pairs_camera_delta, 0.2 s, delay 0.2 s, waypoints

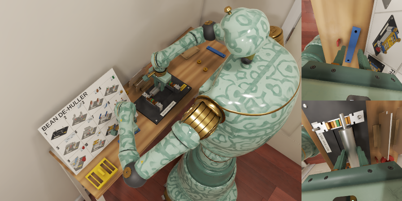R 45 -73 1499, 0 56 83, -75 -55 37, 30. L -108 156 1393, 0 55 84, -63 -65 43, 36. Base. Camera 1286, 0 -55 -83

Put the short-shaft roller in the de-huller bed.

R: position x=-2 y=+3 z=+1 rotation rx=+0.0 ry=-0.3 rz=+0.1 grip=-8 | L: position x=+0 y=-1 z=-1 | base forward=+0 left=+0 turn_left=+0.0
